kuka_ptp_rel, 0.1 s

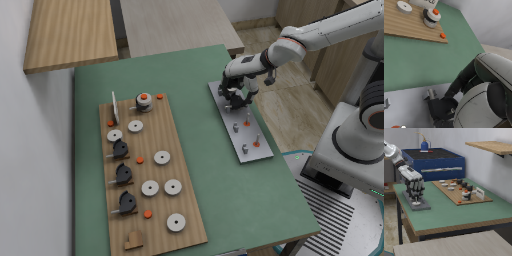R joints 78 -16 143 -23 21 19, 152 -417 52, 0 0 -100, 6 -100 0, 27, tips 22 33 176, 21 98 178, 10 64 89, -15 61 79, -31 59 72. Torso joints 384. Base. Camera 889 -112 827, -53 -36 -77, -55 84 -1

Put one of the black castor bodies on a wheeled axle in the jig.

PTP_REL {A1 0.04, A2 -0.68, A3 -0.49, A4 0.74, A5 1.29, A6 -1.49}
GRIP(29.5)
SET_thumb({thumb_x 0.3, thumb_y -1.6, thumb_z 0.1})
